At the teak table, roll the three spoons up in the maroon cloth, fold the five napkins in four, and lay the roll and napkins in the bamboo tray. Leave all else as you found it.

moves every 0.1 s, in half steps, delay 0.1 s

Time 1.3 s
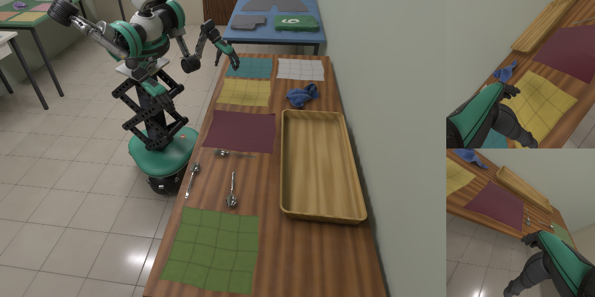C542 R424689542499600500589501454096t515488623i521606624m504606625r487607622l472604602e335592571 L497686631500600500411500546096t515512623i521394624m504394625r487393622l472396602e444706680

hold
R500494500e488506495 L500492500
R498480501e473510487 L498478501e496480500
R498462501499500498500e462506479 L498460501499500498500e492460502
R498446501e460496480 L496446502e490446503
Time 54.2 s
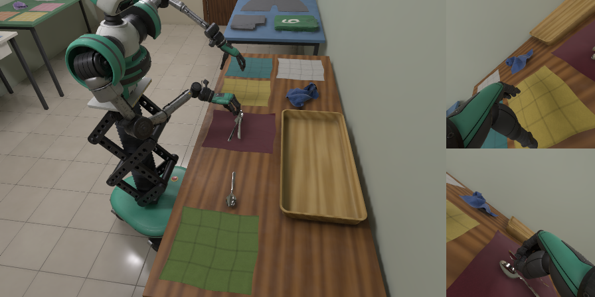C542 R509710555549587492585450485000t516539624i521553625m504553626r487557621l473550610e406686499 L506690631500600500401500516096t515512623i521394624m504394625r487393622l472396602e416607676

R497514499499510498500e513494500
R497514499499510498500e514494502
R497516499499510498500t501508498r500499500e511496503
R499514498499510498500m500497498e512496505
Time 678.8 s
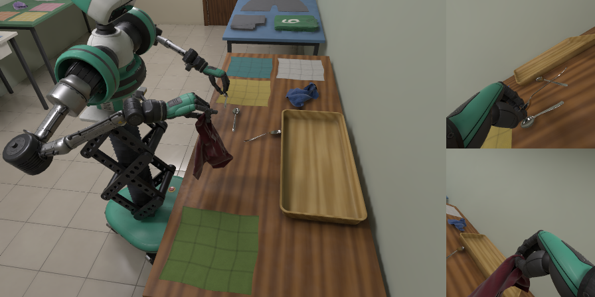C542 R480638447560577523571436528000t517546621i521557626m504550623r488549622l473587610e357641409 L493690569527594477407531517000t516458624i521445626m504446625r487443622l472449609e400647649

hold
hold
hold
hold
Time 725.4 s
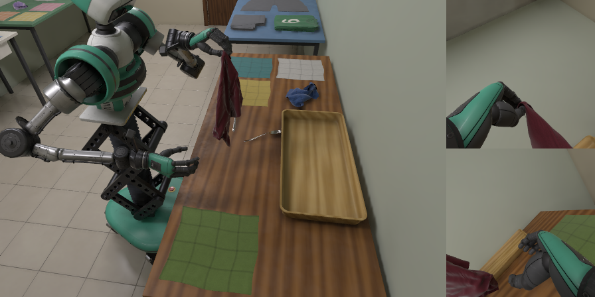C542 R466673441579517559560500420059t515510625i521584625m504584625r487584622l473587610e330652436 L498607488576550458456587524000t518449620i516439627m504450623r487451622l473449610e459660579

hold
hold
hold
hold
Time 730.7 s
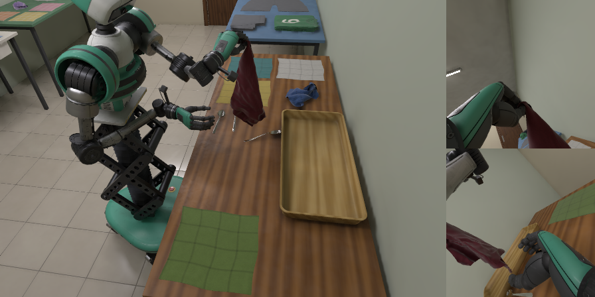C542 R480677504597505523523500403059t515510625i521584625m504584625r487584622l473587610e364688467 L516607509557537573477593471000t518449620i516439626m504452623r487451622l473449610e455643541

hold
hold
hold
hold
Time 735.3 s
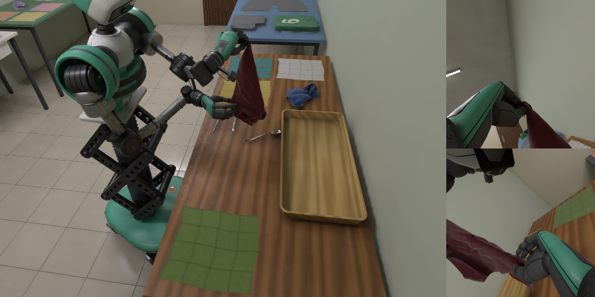C542 R505668506600500499499500400019t515530624i521564625m504565625r488563622l472565610e399689478 L516607509557537573477593471000t518449620i516439626m504452623r487451622l473449610e455643541

Rt503526490i499487496m500495498l500497500
Rt502518493i499491497r500498500
Rt501512495i500493498m500496499r500498500l500498500
Rt501510496r500498500l500498500
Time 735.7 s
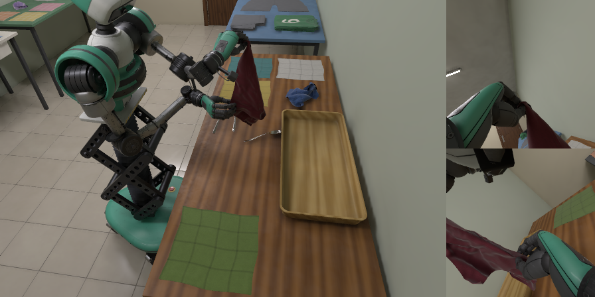C542 R505668506600500499499500400000t516545620i520559624m504561624r487561622l472562610e399689478 L516607509557537573477593471000t518449620i516439626m504452623r487451622l473449610e455643541

Rt502517492i500488496m500495499r500498500
Ri499487495r500498500l500498500
Rt503519491i499485495m501494498r500498500
Rt503520490i499484494r500498500l500498500
Rm500494498r500498500
Rt503520489i500483493r500498500l500498500
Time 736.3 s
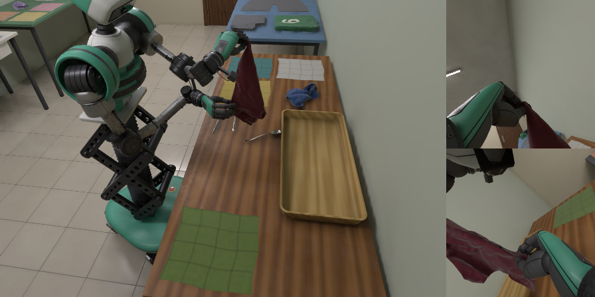C542 R505668506600500499499500400000t516547620i520560625m505559624r487557622l472559610e399689478 L516607509557537573477593471000t518449620i516439626m504452623r487451622l473449610e455643541

Rt503521489m500493497
Ri499482493
Rr500499500l501499500
hold
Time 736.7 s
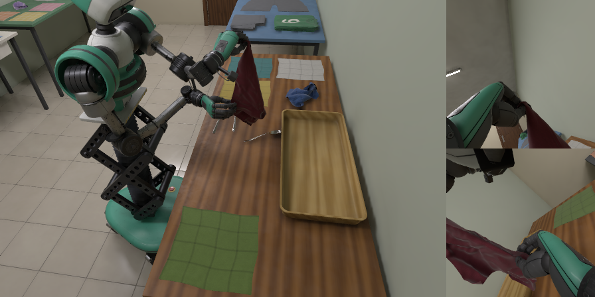C542 R505668506600500499499500400000t516547620i522559625m504559624r487555622l472558609e399689478 L516607509557537573477593471000t518449620i516439626m504452623r487451622l473449610e455643541

hold
Rt503521489l500499500
hold
hold
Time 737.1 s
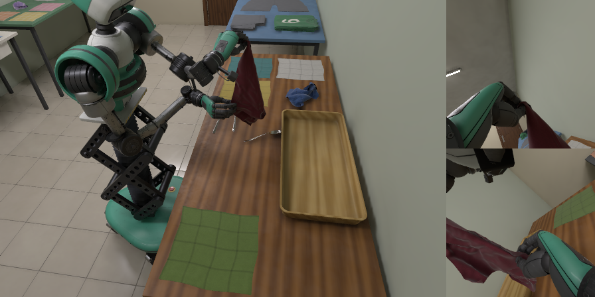C542 R505668506600500499499500400000t516547620i521560625m504559624r487555622l473557610e399689478 L516607509557537573477593471000t518449620i516439626m504452623r487451622l473449610e455643541

hold
R500498500498500501500i499481493 L499500503
R499498498496500500500 L500500504500502500500
R500496496494500501500m500493498r500499500 L500500509500506500500e508508516
R499494494490498503500m500492497 L499500512500508500500e513510525
R500492491486498503500t503522488l500499500 L499502516499510498500e515512533
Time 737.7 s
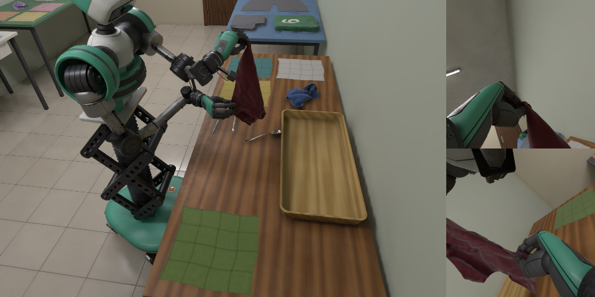C542 R505668506600501499499497400000t516547621i522559626m504559624r487555622l472556610e399689477 L516607510558537572476593471000t518449620i516439626m504452623r487451622l473449610e455644543

R501492488484498504500i498481492r500499500 L500504518499512498500e515516537
R500488487481498503500 L500502522502514499500e516518544
R499488485478498505500 L500504525502516499500e516520548
R501486484476498506500 L498502526502518499500e520514555
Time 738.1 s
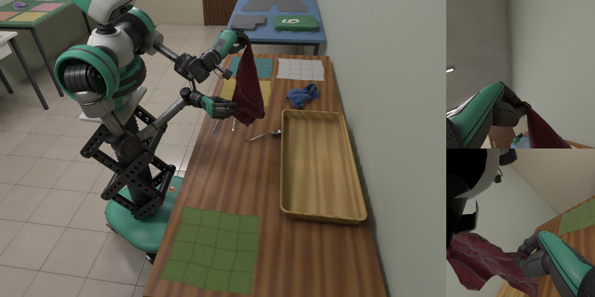C542 R505666504600503500501487401000t515547621i520559626m503558624r487553622l472555610e399689473 L516608513564537567475593473000t518449620i516439626m504452623r487451622l473449610e458647550

R501486484476498506500m501493497 L498504526500520500500e523508560
R501484481473498505500 L500504530500520500500e522506563
R501484481471496506500 L501506529500520500500e507522557
R501482481471496506500 L501506529501520497500e492538549
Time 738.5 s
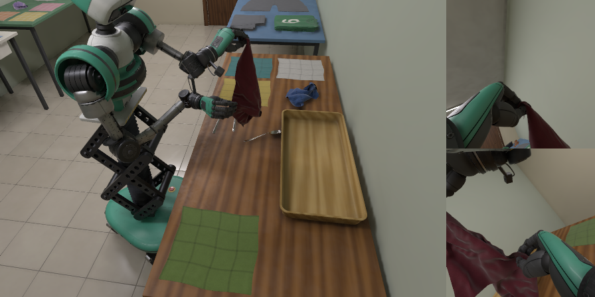C542 R505663501600507501503470405000t515547621i519559626m504557624r487553622l472555609e399689467 L516609518573536558472593478000t518449620i516439626m504452623r487451622l473449610e462649562

R501482479471498506500 L501506529501520497500e489540548
R501482479471498506500 L501504531499520498500
R501482481471498506500 L501506529500520500500
R502482483471496506500 L500506527502520499500
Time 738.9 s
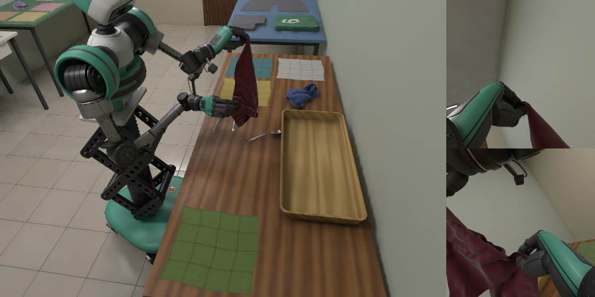C542 R505660497599512501507452413000t515547621i519559626m504557624r487553622l472555609e399688460 L517610524581535547470594482000t518449620i516439626m504452623r487451622l473449610e461656572

R502482483471498506500 L501508524502520499500
R502484483474498507500 L500508522501520497500
R502482483476498506500 L501508520499518498500
R502482483478496505500 L500508518499516498500
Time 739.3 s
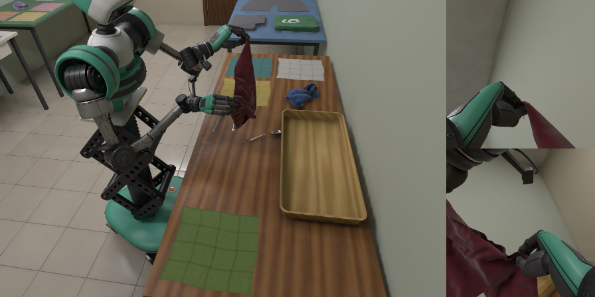C542 R506657493599516500511436424000t515547621i519559626m504557624r487553622l472555609e399686454 L517611528587534535468594487000t518449620i516439626m504452623r487451622l473449610e459660583

R503480485478496505500 L501510515500516500500
R505478484476498506500e507484465 L503514514502516499500
R507474483473498505500 L506518515501518497500
R507472483471498506500 L507522517499518498500
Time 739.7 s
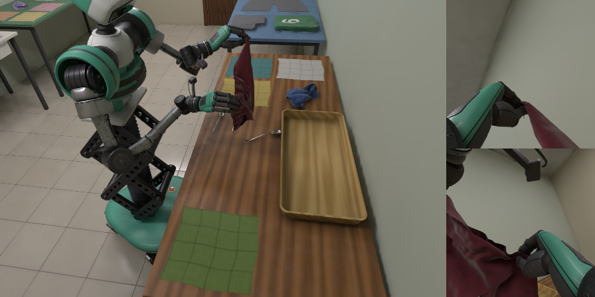C542 R507653490598520500515425436000t515547621i519559626m504557624r487553622l472555609e399684447 L518614531591534525467594491000t518449620i516439626m504452623r487451622l473449610e457662591

R509472482471496506500 L506526515500518500500
R510470481471496506500 L505524513500518500500
R509470479471496506500 L506526512499520498500
R510470481471498509500 L509528513499520498500
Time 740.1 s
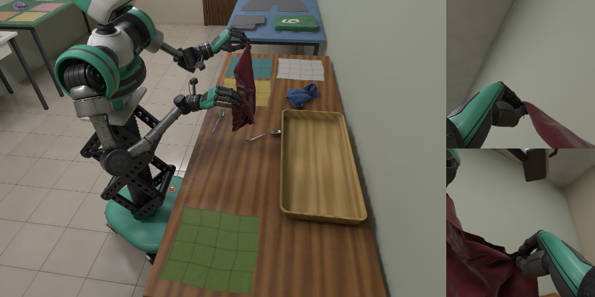C542 R509647486597523498519414452000t515547621i519559626m504557624r487553622l472555609e400680440 L519618533593533513467594495000t518449620i516439626m504452623r487451622l473449610e452664602

R510468481472498508500 L509528513501518497500
R511468483471498506500 L509530513501516497500
R510470484473496505500 L508530511500516500500
R510472484476496506500 L507526510500516500500
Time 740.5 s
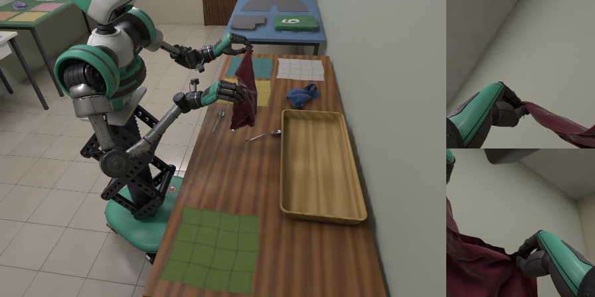C542 R511641483596527494524408470000t515547621i519559626m504557624r487553622l472555609e402676433 L521624536595532501468595500000t518449620i516439626m504452623r487451622l473449610e447664613

R510472484478498505500 L507524510500516500500e484486542
R509476486479498504500 L507524510499514498500e485486537
R507478487482498505500 L506522508499512498500e486488530
R506480490484498504500 L505518506500510500500
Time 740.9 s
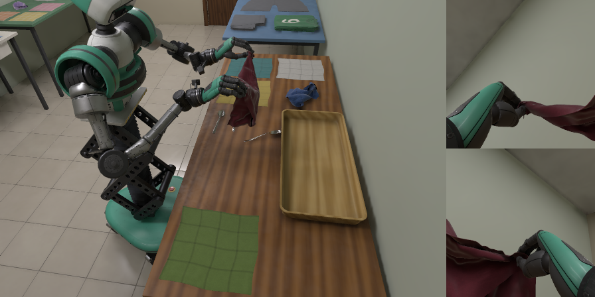C542 R513636480595529491528405486000t515548621i519559626m504557624r487553622l472555609e404671427 L522630537595532491469595503000t518449620i516439626m504452623r487451622l473449610e443661621

R504484491488498502500 L505514504500508500500
R503490494492498502500 L504510503
R503492496495500503500 L501506502502502499500
L501504502
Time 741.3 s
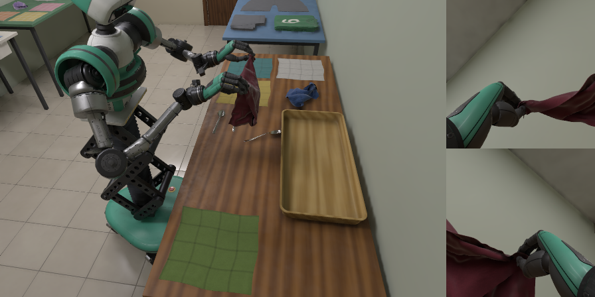C542 R514633478595530490530405495000t515548621i519559626m504557624r487553622l472555609e405667424 L523633538594531486469595504000t518449620i516439626m504452623r487451622l473449610e441660625

L501502502500502500500
L500500500
hold
hold
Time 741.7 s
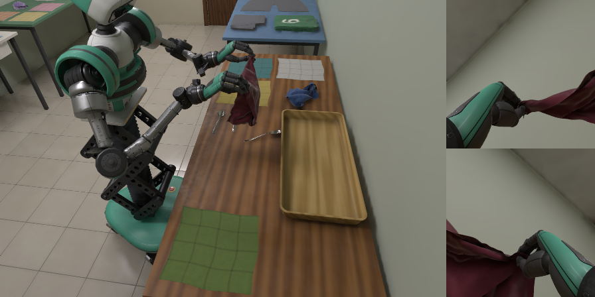C542 R514633478594531489531405496000t515548621i519559626m504557624r487553622l472555609e406667423 L523633538594531485469595505000t518449620i516439626m504452623r487451622l473449610e441660625

hold
hold
hold
hold
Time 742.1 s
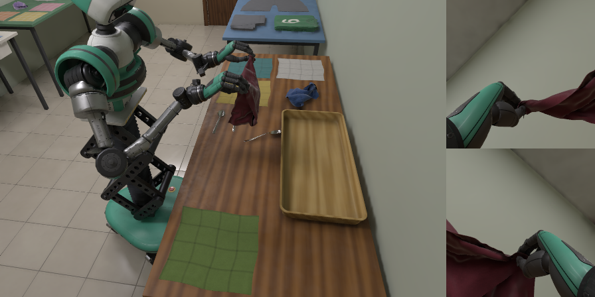C542 R514633478594531489531405496000t515548621i519559626m504557624r487553622l472555609e406667423 L523633538594531485469595505000t518449620i516439626m504452623r487451622l473449610e441660625

hold
hold
hold
hold
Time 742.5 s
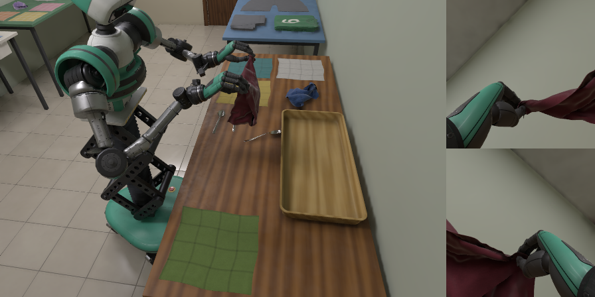C542 R514633478594531489531405496000t515548621i519559626m504557624r487553622l472555609e406667423 L523633538594531485469595505000t518449620i516439626m504452623r487451622l473449610e441660625

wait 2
R500502500502500499500 L500496500500498500500
R499504503504500498500 L497494499
R496508505506500499500 L496490497500496500500
R495510507510500497500 L495488496500494500500
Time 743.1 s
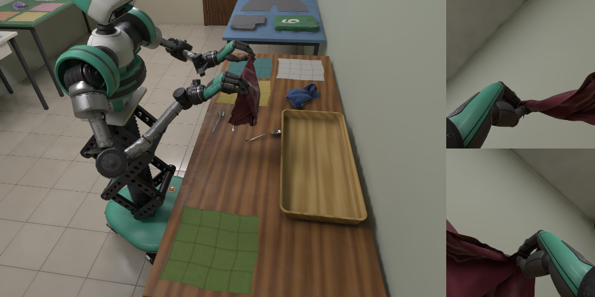C542 R514633478595531490530405495000t515548621i519559626m504557624r487553622l472555609e405667424 L523633538594531486469595504000t518449620i516439626m504452623r487451622l473449610e441660625

R493514508514502497500 L495482494500492500500
R492518511516502496500 L494478492500490500500
R491522514519502497500 L494476492500488500500
R491524514522502495500 L491476491501486502500
